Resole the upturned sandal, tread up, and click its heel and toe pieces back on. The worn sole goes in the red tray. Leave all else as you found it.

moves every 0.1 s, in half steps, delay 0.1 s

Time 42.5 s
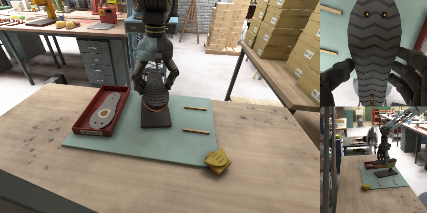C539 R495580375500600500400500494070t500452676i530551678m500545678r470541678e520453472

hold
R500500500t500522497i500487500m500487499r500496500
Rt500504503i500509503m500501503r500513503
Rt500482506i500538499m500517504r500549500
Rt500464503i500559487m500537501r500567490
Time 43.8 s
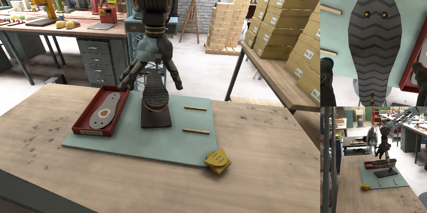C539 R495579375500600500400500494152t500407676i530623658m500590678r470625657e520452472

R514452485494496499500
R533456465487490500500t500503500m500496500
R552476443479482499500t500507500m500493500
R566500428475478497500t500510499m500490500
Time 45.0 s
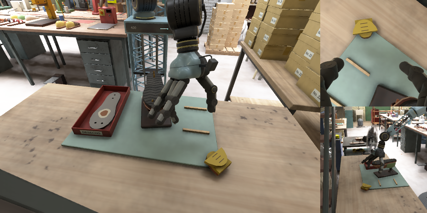C539 R528585336518589458411497455106t500430676i530624658m500560678r470625657e515461462

R554562432474478485500t500508500m500496500
R550556437475480484500t500509500m500497500
R543550445478482484500t500506500m500500499
R530538460483486488500i500499500m500489499r500498502e415554454
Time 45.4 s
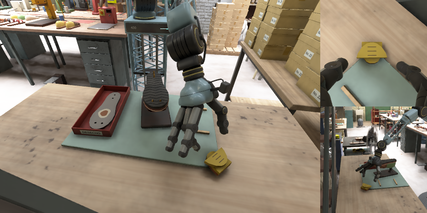C539 R539597323533579448418496442094t500439676i530624658m500556678r470625657e500473451

R516530475490492493500t500498500i500501499m500499500r500499500e435542467
R507520490t500501499
Rm500502500
Rt500504499i500504496m500502500r500505496
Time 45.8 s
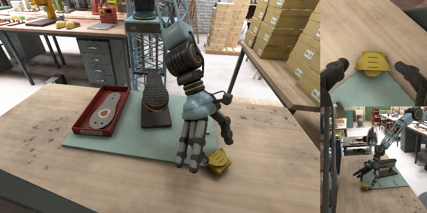C539 R542601320537576446420496440091t500439676i530622660m500554678r470620661e493479446

Rt500503500r500505496
hold
R500508500499498498500i500504496r500503497
R500522500e472518489
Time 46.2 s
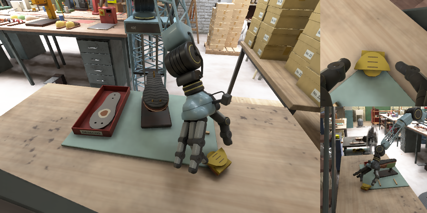C539 R542602320538575446421496439089t500442676i530621660m500555678r470624657e492480446

R497532500e471526485
R499532498
R501522502
R501512502
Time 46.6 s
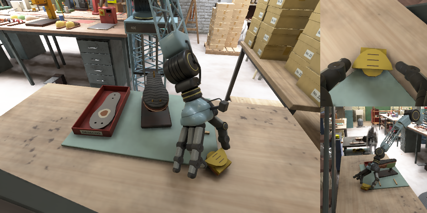C539 R542608320538575446421496439089t500442676i530621660m500555678r470625657e488484444

hold
hold
Rt500503500i500503497m500496500
Rt500507500m500493500
Rt500510500m500490500
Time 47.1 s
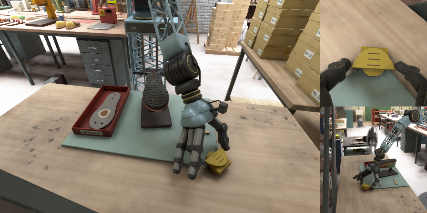C539 R542608320538575446421496439084t500444676i530621661m500552678r470625657e487484443

R500500500t500512500m500489500
Rt500499500m500499500
Rt500503500i500503497m500491499r500497503
Rt500509499i500499501m500483498r500493506
Rt500514498i500495504m500478496
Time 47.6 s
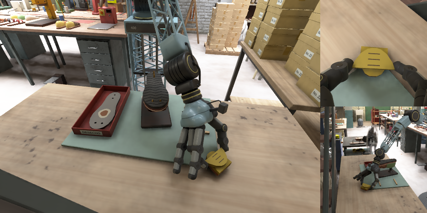C539 R542608320538575446421496439076t500448676i530620661m500548678r470624658e488485443

R500496500i500493505r500492506
R500490500t500516498i500492506m500478496r500492506
R500486500i500492505r500492506
R498484501i500492505r500492505
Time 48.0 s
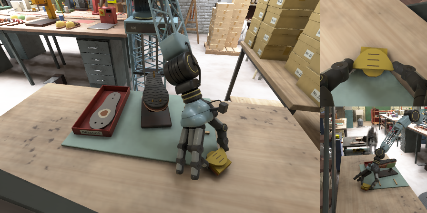C539 R542606320538575446421496439072t500450676i530611668m500546678r470613666e488483444

R498488501r500492505
Ri500493504m500478496r500492505
Ri500494503r500492505
Ri500495503r500492504
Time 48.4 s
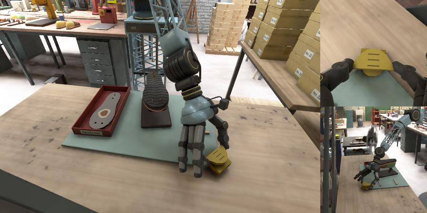C539 R542605320538575446421496439072t500450676i530602673m500546678r470604672e488482444

Ri500496502
R498492501i500496502r500496502
R497480502500502500500i500498501r500496502
R486462511500506500500i500498501
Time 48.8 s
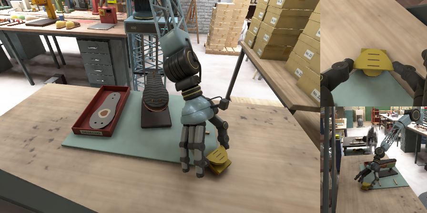C539 R541603320538575446421496439072t500450676i530598675m500546678r470597675e488481445

R468446527500514500500
R450432540500520500500
R439424549500526500500
R434422552501528502500
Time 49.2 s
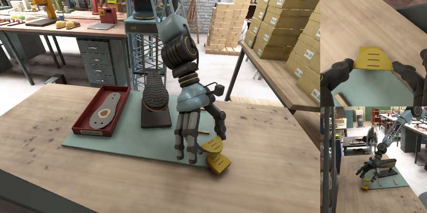C539 R532591327531575441413496450072t500450676i530597676m500546678r470595676e485465452

R431422555501528502500
R428426557501528502500
R422432559503528500500
R420444563503530500500
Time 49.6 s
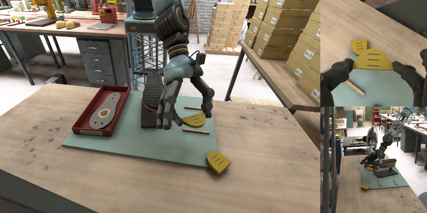C539 R518576339518575437405496468072t500450676i530597676m500546678r470595676e486446466

R417460566501530502500
R416480564501528502500
R417498560501524502500
R438514544501518502500
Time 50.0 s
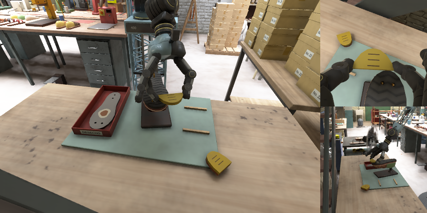C539 R501570352506575434401496487072t500450676i530597676m500546678r470595676e483436476

R468526524501510502500
R490528507
R498518501
hold
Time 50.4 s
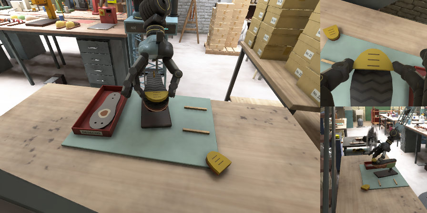C539 R497575355502575434400496491072t500450676i530597676m500546678r470595676e479436475

hold
hold
R501508502497500500500
R500514503494500499500
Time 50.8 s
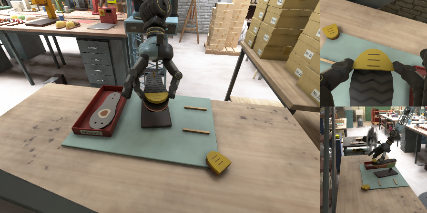C539 R497575355502575434400495491073t500450676i530597676m500546678r470595676e478437474

R498518501
R500516500496500498500
hold
hold
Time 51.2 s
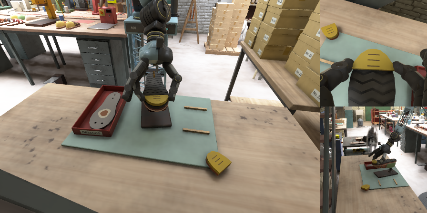C539 R497578355502573432400496492073t500450676i530597676m500547678r470595676e471439472

hold
hold
Rt500507500m500488499
Rt500499500m500499500
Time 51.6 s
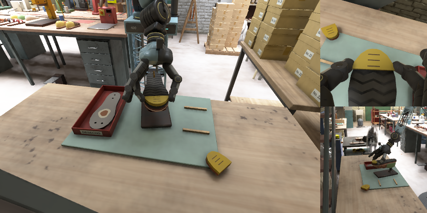C539 R497578355503573432400496492073t500450676i530597676m500547678r470595676e471439472

Rm500501500
hold
Rt500499500m500501500
R500500500
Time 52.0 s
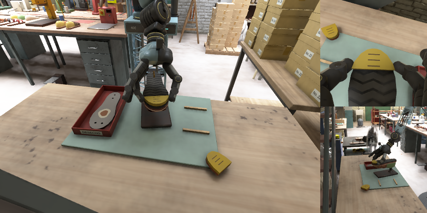C539 R497578355503573432400496492078t500448676i530597676m500549678r470595676e471439472

Rt500495500i500502499m500504500r500502499
Rt500490500i500514492m500510500r500515492
Rt500489500i500517490m500511500r500522487
Rt500493500i500516490m500507500r500522485
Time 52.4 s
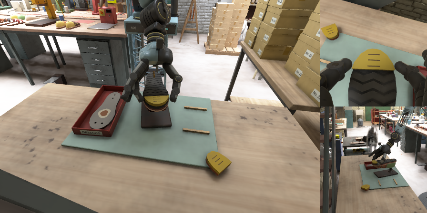C539 R497578355503573432400496492096t500439676i530610668m500559678r470611668e471439472

Ri500513490r500514489
Ri500511491r500510492
Ri500509493
R500490500r500504497
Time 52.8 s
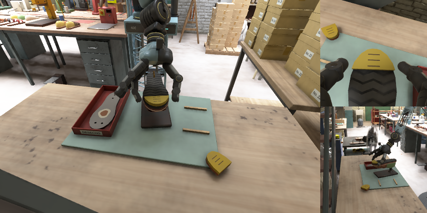C539 R497578355503573432400496492099t500438676i530622659m500560678r470623658e471439472

R500474500i500502498
R498462501
R496460501i500502498
R480470497i500504496
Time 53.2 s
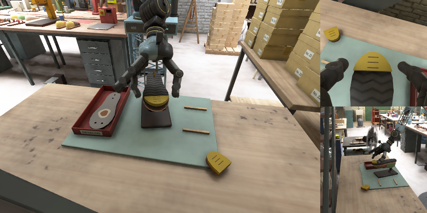C539 R497572355503573432400496492099t500438676i530621660m500560678r470624657e474435476

R456480491503500500500
R433494488506500501500
R429502486506500501500
R443510491
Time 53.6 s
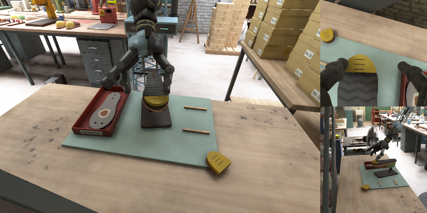C539 R485570353503575434400496491099t500438676i530622660m500560678r470624657e472434477

R469514496
R489516498
R500518500
R500518500
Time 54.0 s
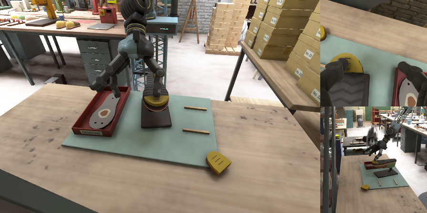C539 R482573352503575434400496491098t500438676i530622660m500560678r470624657e467436475

R498520501
R497528500
R498534501
R498540501504500505500
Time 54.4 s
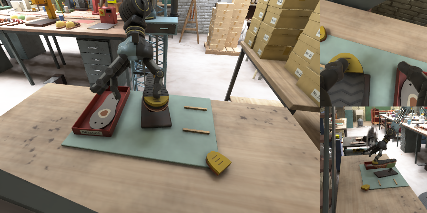C539 R481574352505574433400499492099t500437675i530622660m500560678r470624657e461438474

R500548500
R500554500
R500558500t500501502
R501560502t500502502
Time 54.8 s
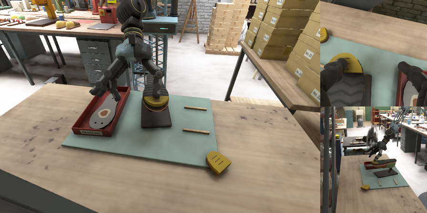C539 R480575352508574433400504492101t500435675i530622660m500560678r470624657e455440473

hold
Rt500504502
Rt500504502
R506556501t500505503
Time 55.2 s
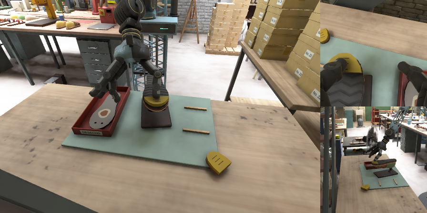C539 R480575352510574433400505492101t500435675i530622660m500560678r470624657e452440473

R506542501t500506503
R506518501
R508496501t500507502
R508478501
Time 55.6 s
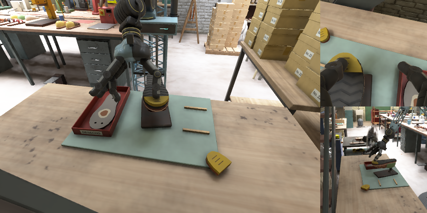C539 R481574352508575435400502491099t500437677i530622660m500560678r470624657e458438474

R524470505t500504499i500503497m500497500
R547476512t500499499m500496500
R566492515t500501499i500501499m500491500r500496503
R574504514t500499499i500504497m500499500r500501500
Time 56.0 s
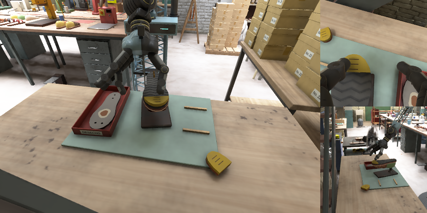C539 R491570354503576435400497491090t500441677i530620661m500554678r470622659e476434478

R558514511t500501499m500498500r500501499e540504497
R533526507m500503500e501512484
R510538503e476520475
R501540502e471522475
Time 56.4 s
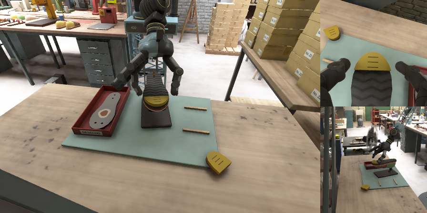C539 R497575355502576435400496492091t500442676i530625657m500556678r470624657e479436475

R501528502e477516483
Re486508491
hold
hold
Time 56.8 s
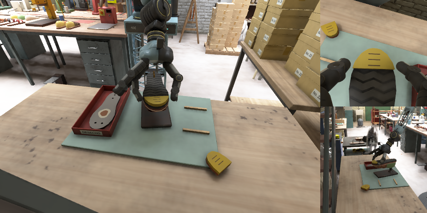C539 R497578355502576435400496492091t500442676i530625657m500556678r470624657e476438473

Rt500504500m500496500
Rt500507500m500493500
Rt500510500m500490500
Rt500511500m500489500
Rt500502500i500499501m500496500r500499501
